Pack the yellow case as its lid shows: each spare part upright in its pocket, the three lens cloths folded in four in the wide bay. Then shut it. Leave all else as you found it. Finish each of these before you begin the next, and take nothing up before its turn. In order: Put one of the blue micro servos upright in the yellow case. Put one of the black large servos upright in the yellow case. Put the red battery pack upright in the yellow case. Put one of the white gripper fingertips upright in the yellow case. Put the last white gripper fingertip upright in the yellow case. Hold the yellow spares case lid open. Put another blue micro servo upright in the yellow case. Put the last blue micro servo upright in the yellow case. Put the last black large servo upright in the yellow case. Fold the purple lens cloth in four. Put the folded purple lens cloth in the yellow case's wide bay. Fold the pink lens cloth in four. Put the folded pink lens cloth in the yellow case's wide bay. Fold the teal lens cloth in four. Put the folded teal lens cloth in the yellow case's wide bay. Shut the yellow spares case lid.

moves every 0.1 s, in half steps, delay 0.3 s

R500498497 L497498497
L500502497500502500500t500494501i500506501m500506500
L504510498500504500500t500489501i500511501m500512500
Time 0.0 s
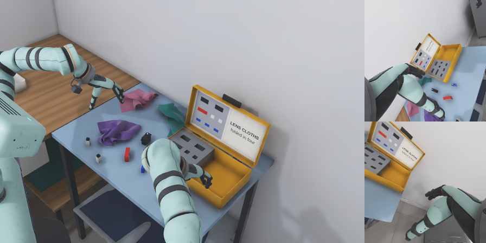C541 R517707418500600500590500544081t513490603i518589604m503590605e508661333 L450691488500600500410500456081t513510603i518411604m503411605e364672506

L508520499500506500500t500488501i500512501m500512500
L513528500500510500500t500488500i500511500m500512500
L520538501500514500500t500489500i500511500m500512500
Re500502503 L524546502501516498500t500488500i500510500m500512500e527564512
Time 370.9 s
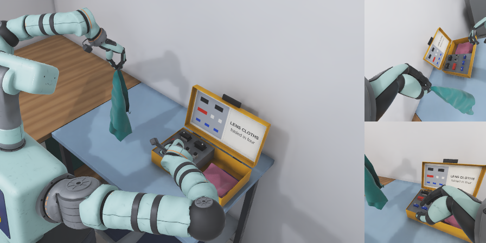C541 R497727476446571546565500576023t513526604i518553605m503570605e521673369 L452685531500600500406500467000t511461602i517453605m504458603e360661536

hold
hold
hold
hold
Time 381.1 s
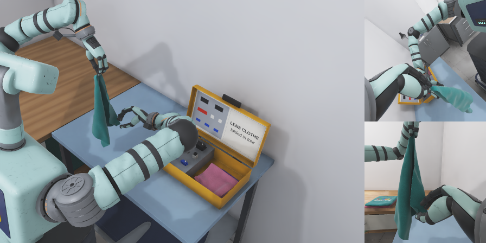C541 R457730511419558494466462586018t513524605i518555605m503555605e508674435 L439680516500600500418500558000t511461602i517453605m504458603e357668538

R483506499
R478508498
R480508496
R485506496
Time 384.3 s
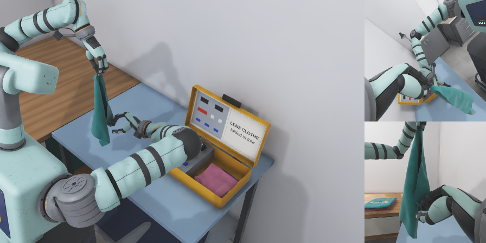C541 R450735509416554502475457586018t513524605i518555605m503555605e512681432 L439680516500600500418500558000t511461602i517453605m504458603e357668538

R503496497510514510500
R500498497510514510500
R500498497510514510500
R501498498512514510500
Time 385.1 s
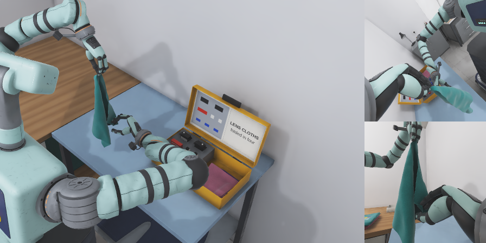C541 R451734510412537530503441581018t513524605i518555605m503555605e518699422 L439680516500600500418500558000t511461602i517453605m504458603e357668538

R497498497508510509500
R498498499505510507500
R498498499506508505500e497520495
R500498497505506504500
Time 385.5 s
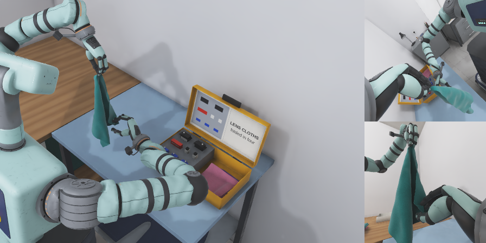C541 R451734510413529540514437577018t513524605i518555605m503555605e517709417 L439680516500600500418500558000t511461602i517453605m504458603e357668538

R500498497503504503500
hold
hold
hold
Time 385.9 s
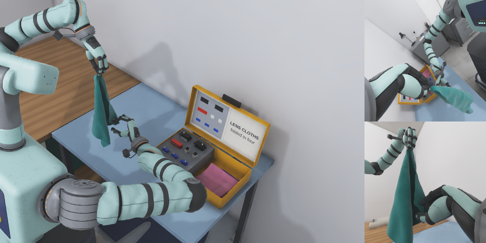C541 R451734511414526544518436574018t513524605i518555605m503555605e517713416 L439680516500600500418500558000t511461602i517453605m504458603e357668538

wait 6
Rt500506500i500496500m500496500
hold
R497496497t500506500i500496500m500496500
Rt500505500i500495500m500496500
Rt500505500m500496500
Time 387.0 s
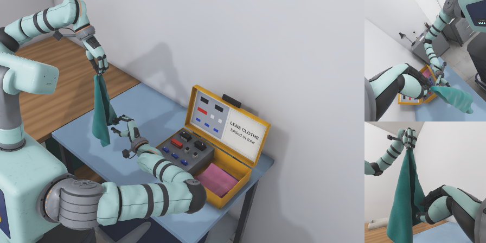C541 R451734511414526544519436574012t513528605i518552605m503552605e517713416 L439680516500600500418500558000t511461602i517453605m504458603e357668538

Rt500505500i500495500m500496500
Rt500505500i500495500m500495500
Rt500506500i500495500m500495500
Rt500507499i500494499m500495500
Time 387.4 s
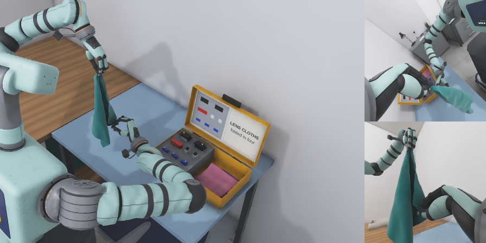C541 R450734511414526544519436574000t513534605i518546606m503547605e517713416 L439680516500600500418500558000t511461602i517453605m504458603e357668538

Ri500493498m500494499
Rt500503499m500494500
Rt501509497i499495498m500499499
Rt502517494i498490496m501497498
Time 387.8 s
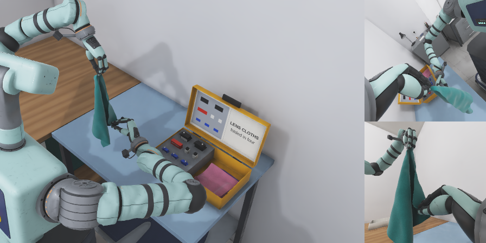C541 R450734511414526544519436574000t512536606i519544606m503542605e517713416 L439680516500600500418500558000t511461602i517453605m504458603e357668538

Rt503525490i497486494m501495496
R498498499t503525489i497485493
Rt503522490
R497496497
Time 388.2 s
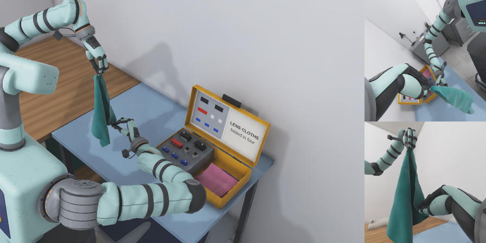C541 R450734511414526544519436574000t513540605i520542606m504541605e517713416 L439680516500600500418500558000t511461602i517453605m504458603e357668538

R497496497i496489495m500493496
Ri496490495
R497498497
Ri499488494
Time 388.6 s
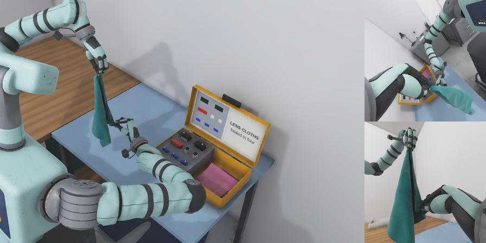C541 R450734511414526544519436574000t511546603i518540605m503542605e517713416 L439680516500600500418500558000t511461602i517453605m504458603e357668538

hold
hold
hold
hold
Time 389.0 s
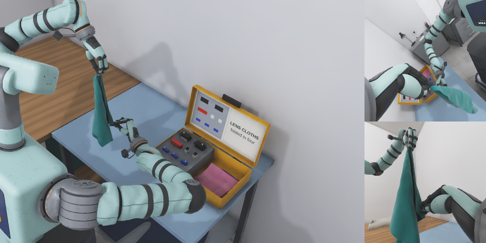C541 R450734511414526544519436574000t510546602i517539604m502542605e517713416 L439680516500600500418500558000t511461602i517453605m504458603e357668538

hold
hold
hold
hold
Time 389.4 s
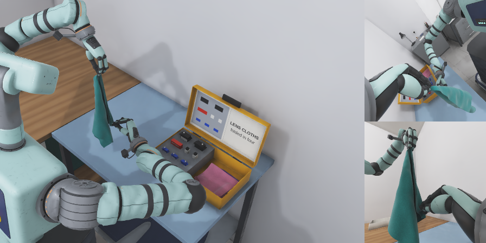C541 R450734511414526544519436574000t509546602i517539604m502542605e517713416 L439680516500600500418500558000t511461602i517453605m504458603e357668538

hold
hold
hold
hold
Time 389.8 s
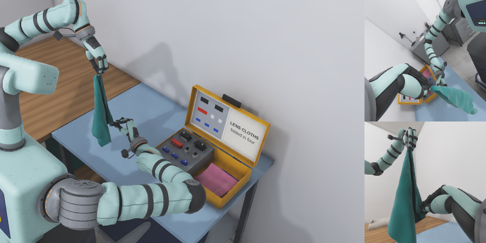C541 R450734511414526544519436574000t509546602i517539604m502542605e517713416 L439680516500600500418500558000t511461602i517453605m504458603e357668538

R500496497498500499500 L497498497500498500500
R500494497497500497500 L496498499500496500500
R501492496494500495500 L497498500499494502500
R501490496491500495500 L496500502497492500500
R502490494489500494500 L496502502497488500500
R502488494488500490500 L493502502496486502500
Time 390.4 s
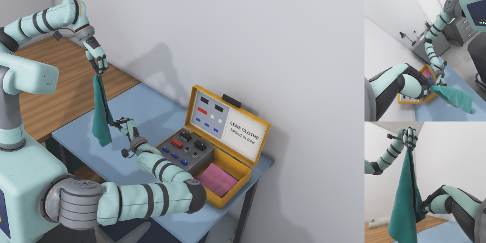C541 R450734511414528543518437575000t509546602i517539604m502542605e517712416 L439680516500600499417500556000t511461602i517453605m504458603e356668538

R504486493486500489500 L492502504496484502500
R504484493483500489500 L493504505496480502500
R504484493482500488500 L493504505496480502500
R504484493483500486500 L492504506494480501500
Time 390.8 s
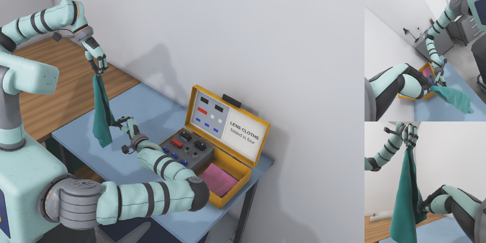C541 R451732510416537541514443581000t509546602i517539604m501543605e519706414 L438681517499600496412501548000t511461602i517453605m504458603e353668538

R504484493483498486500 L491504505494480501500
R504484493482498488500 L491504505495482503500
R502484491483500486500 L493504505495482503500
R502484491483500486500 L493504505496480502500
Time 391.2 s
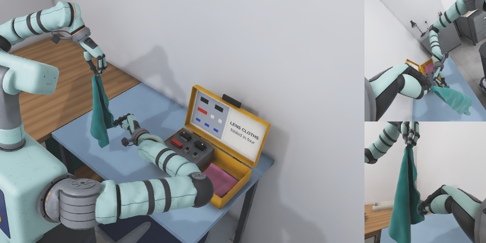C541 R452730508421550535509453588000t510546602i517539604m501543605e521698413 L436682519499600492406502534000t511461602i517453605m504458603e348668538

R502484491482500488500e502476501 L493504505496480502500
R499484492483500486500e500480503 L491504505494480501500
R499486494485500487500e499474504 L492502504494482501500m500503499
R499488494486500489500 L495502503496486502500
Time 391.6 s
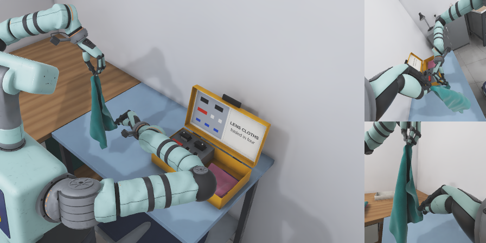C541 R454727507426562527504465593000t510546602i517539604m501543605e522693412 L435684520498599488402501519000t511461602i517453605m504458603e345668537

R499490494489500491500 L495502503497488500500
R501492493491500495500 L496500502499490502500
R499492494494500495500 L497498500499492502500
R498494496495500496500 L498500499499494502500
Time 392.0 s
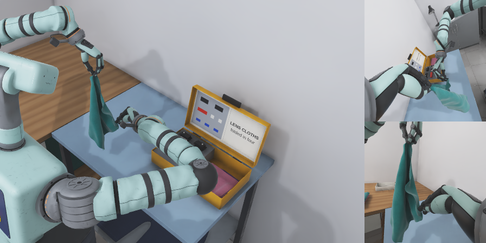C541 R455725506432571519502476597000t510546602i517538604m501543605e522687413 L433685522500599484400501506000t511461602i517453605m503458603e342667536

R498496496497500497500
hold
hold
hold
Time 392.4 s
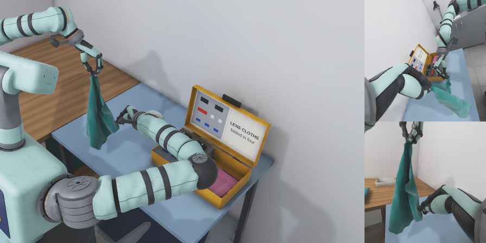C541 R455725505434574516501480598000t510546602i517538604m501543605e521684414 L433686522499599483400499501000t511461602i517453605m503458603e341667536

hold
hold
hold
hold
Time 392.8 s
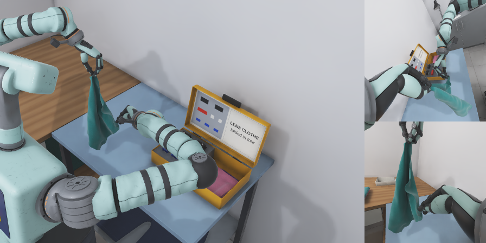C541 R455725505435574516501480598000t510546602i517538604m501543605e521684414 L433686522499599483400499501000t511461602i517453605m503458603e341667536

hold
hold
hold
hold
